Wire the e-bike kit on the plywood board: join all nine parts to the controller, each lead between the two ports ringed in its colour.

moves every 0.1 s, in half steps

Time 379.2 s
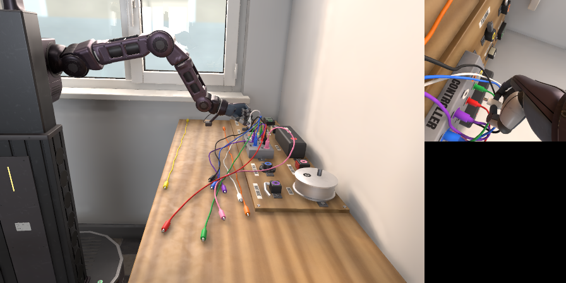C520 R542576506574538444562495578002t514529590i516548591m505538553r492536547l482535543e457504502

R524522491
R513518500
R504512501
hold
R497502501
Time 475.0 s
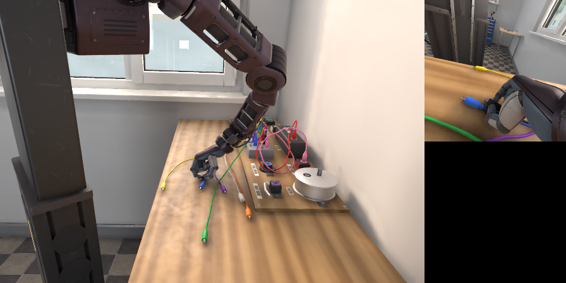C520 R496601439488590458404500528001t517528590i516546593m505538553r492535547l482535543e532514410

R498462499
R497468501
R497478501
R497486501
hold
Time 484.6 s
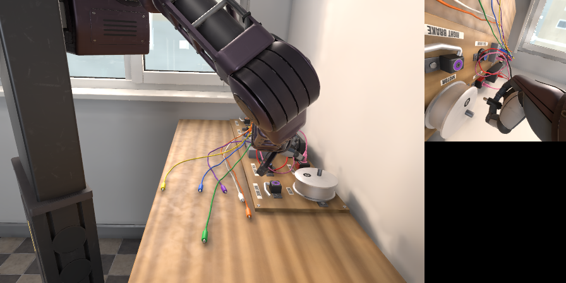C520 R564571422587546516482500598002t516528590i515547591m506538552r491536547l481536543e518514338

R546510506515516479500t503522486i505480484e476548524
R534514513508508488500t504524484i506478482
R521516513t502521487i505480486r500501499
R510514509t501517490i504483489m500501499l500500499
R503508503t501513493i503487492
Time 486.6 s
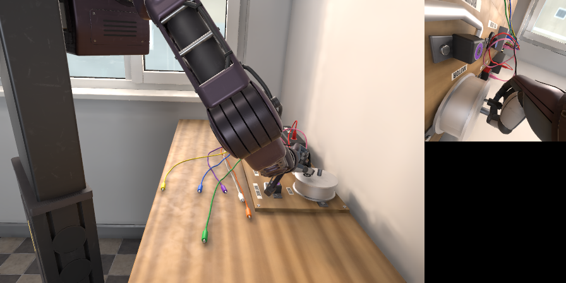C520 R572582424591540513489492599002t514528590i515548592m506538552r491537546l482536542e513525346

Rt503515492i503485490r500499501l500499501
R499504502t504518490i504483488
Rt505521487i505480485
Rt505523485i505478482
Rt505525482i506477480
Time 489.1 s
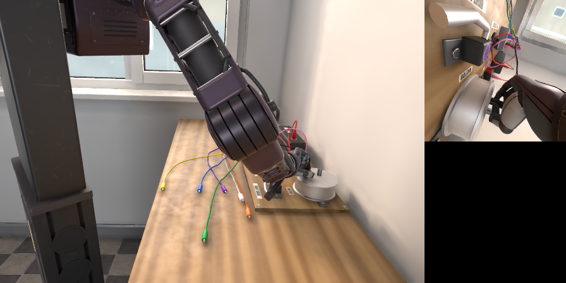C520 R572584423590541514490490599000t512532588i515550592m506538552r492536547l481535543e512527346

hold
Rt505519487i505478484
Rt502507496i502491496
Rt500499500i500501500
Rt500497500i499503500
Rt500495500i499504499
Rt502492502i499506499m500499504r500500503l501499503
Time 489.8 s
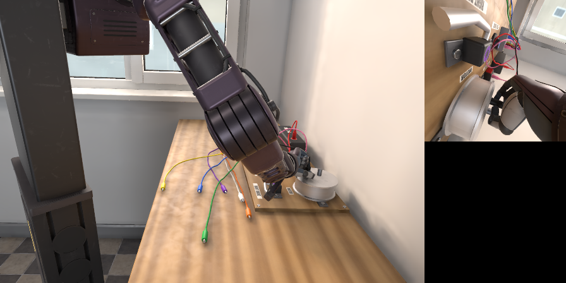C520 R572584423590541514490490599006t512527589i515554592m506538553r492536547l481535543e512527346

R499498502t502494501m500499505r500499503l500499503
Ri500502500m500498507r500498506l501499505
Rt501499500m500499506r500499503
Rt501500501i500499500m500500502r500500503l500500502
Ri500499500m500500503r500500502l500500501
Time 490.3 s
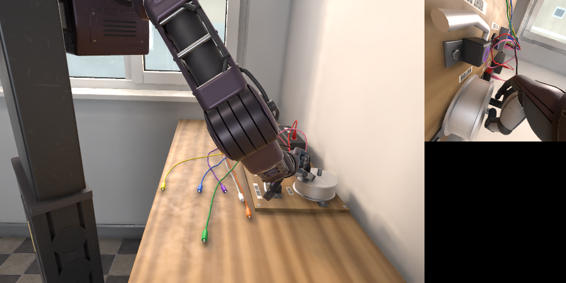C520 R572584423590540514489490599011t514523590i514556592m506537559r492534553l482533548e512527346

R496500501m500500503l500500501
R489498501m499500504r500500502l501499502
R480492498m499501504l500500501
R468482494m500501501r500500501l500500501
R457468489497498501500
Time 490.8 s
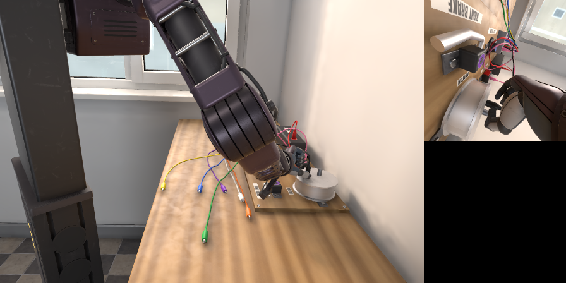C520 R568582422590541514489490599011t514523591i514556592m505537563r492534555l482533550e510526344

R452454485494496505500m500500499
R445450487486488510500
R437458493478480518500
R427478505468470530500
R421498513458464539500
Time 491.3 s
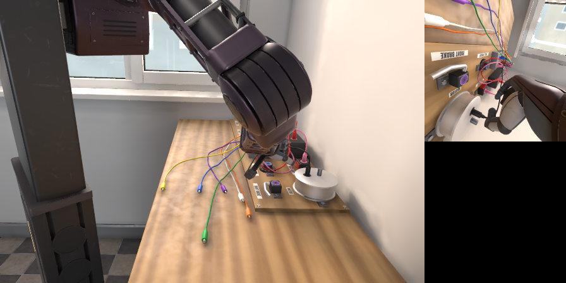C520 R553574420581556518475504597011t514523591i514556592m505537563r492534555l482533550e516512335

R419510519453460544500
R418516521450458545500
R418516522450458545500
R418516522452458546500
R417518524452458548500
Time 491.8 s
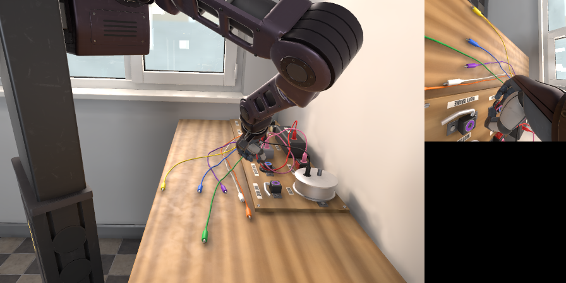C520 R532579424549587512439524576011t514523591i514556592m505537563r492534555l482533550e534500345

R419518525450458547500
R420518527450456545500
R418518529450456545500
R418520529450458545500
R420520529450458545500
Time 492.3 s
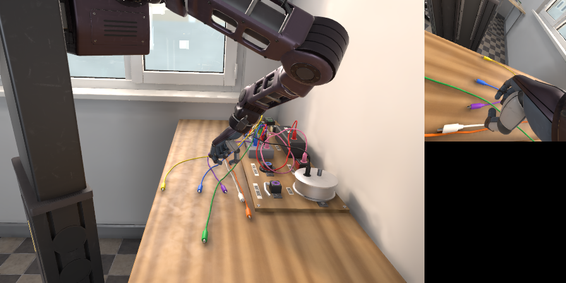C520 R513583428517598487412521542011t514523591i514556592m505537563r492534555l482533550e543503372

R420522527453460544500
R425526525458464539500
R440532519468472530500
R458534514477480520500
R477530507486490510500
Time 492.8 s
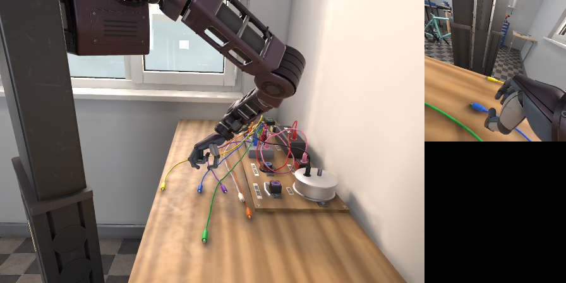C520 R496591433496590457401501511011t514523591i514556592m505537563r492534555l482533550e536514398

R489524503494496505500
R498514499
R498508499
hold
hold
hold
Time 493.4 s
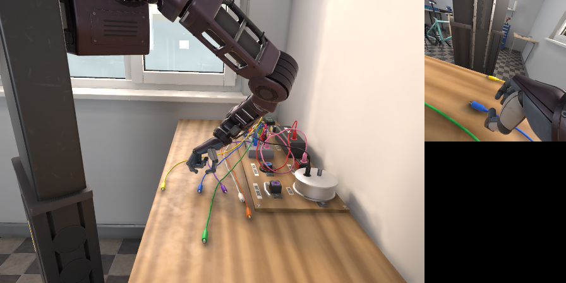C520 R496594433496590456401500510011t514523591i514556592m505537563r492534555l482533550e533517400

R498506493
R497514482
R494526467
R493534462e495510482
R492536466
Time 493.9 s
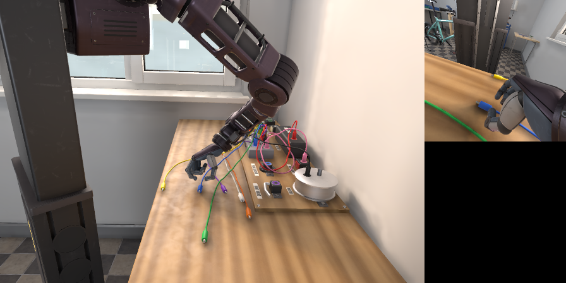C520 R495597428496590456401500510011t514523591i514556592m505537563r492534555l482533550e533519397

R496530480
R497522489
R497512495
R498506499
R497504501
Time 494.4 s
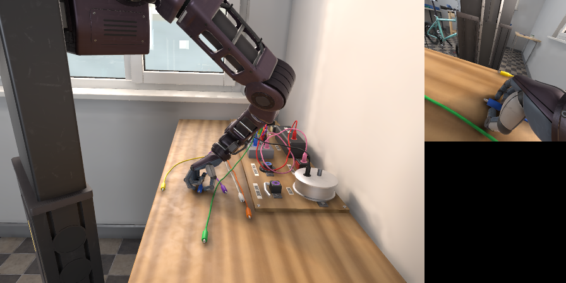C520 R495603424496590456401500510011t514523591i514556592m505537563r492534555l482533550e531521396

hold
hold
R498500499t500505500i500495500
hold
R500498500
Ri501495500
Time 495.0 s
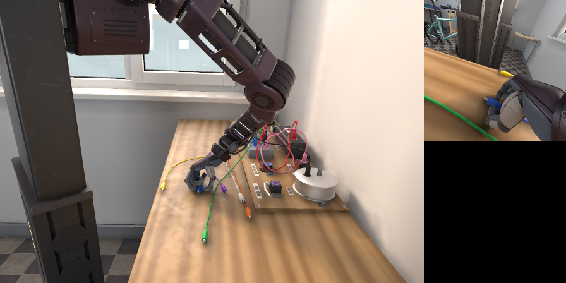C520 R495603424496590456401500510005t515527591i515552592m505537562r492534555l482533550e531521396

Ri501495500
R497500501t500498500i500499500
Rt501509495i502491494m500500499r500500499l501500499
Rt503520487i504482486m500500497r500500497l501500498
Rt504526481i506477480
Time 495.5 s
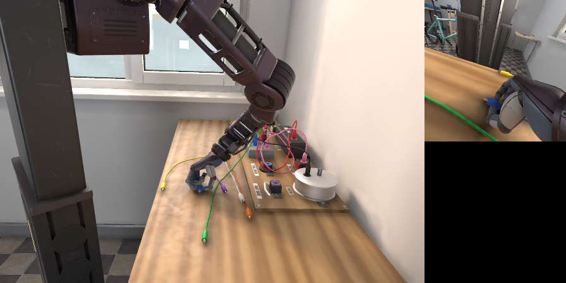C520 R495603424496590456401500510001t515528589i516548590m505537561r492534554l482533549e531521396

Ri505478482m500500497l500500498
Rt504526482i505477481m500500497r500500498l500500498
R497498501t504525483i506477482r500500498
R497492501i506476481m500500497r500500498l501500498
R499484502r500500498
